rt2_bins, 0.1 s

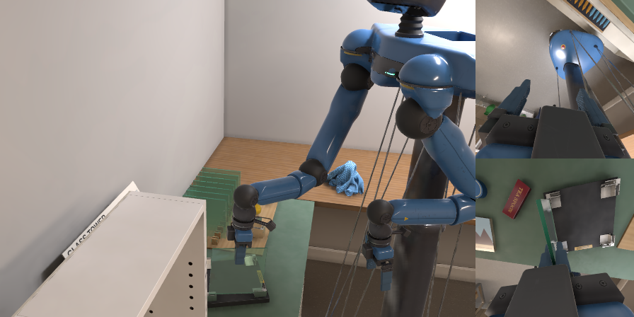R 526 85 175, 7 0 -100, 2 -100 0, 9. L 119 216 177, -12 0 -99, 0 -100 0, 94. Base. Camera 709 1297 1060, -13 -91 -40, -99 13 2

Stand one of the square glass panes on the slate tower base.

0 129 128 126 128 130 128 254 128 128 128 128 128 128 0 128 128 128
